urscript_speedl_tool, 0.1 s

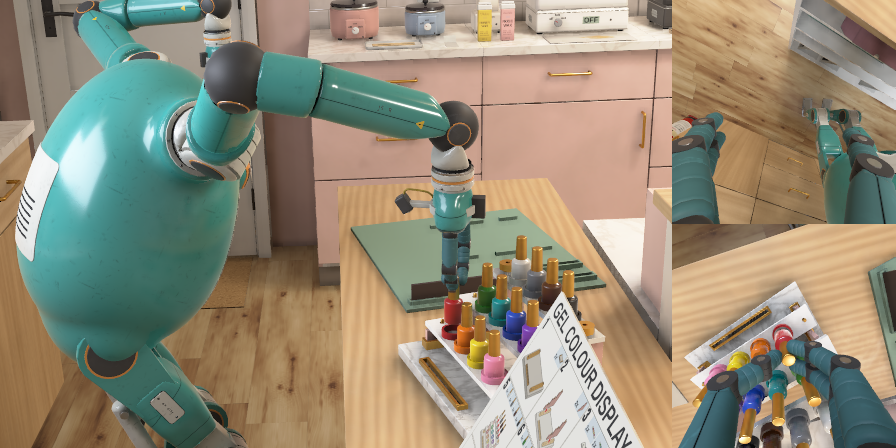R 148 596 1381, 1 100 7, 23 -7 97, 4, tips 0 -10 145, 12 11 146, -12 12 146. L -272 532 2223, 0 100 0, 42 0 -91, 126, tips 0 75 145, 12 -74 147, -12 -74 147. Base. Camera 750, -1 34 94, 100 4 0

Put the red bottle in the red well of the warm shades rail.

speedl(in_tool([0.003, -0.002, 0.018, 0.00, 0.00, 0.00]), a=5) # right
rq_move(255) # right
set_thumb([0.000, 0.000, 0.000]) # right
set_index([0.000, 0.000, 0.000]) # right
set_middle([0.000, 0.000, 0.000]) # right
speedl(in_tool([0.000, 0.000, 0.000, 0.00, 0.00, 0.00]), a=5) # left
rq_move(0) # left
set_thumb([0.000, 0.000, 0.000]) # left
set_index([0.000, 0.000, 0.000]) # left
set_middle([0.000, 0.000, 0.000]) # left
set_base([0.000, 0.000, 0.00])
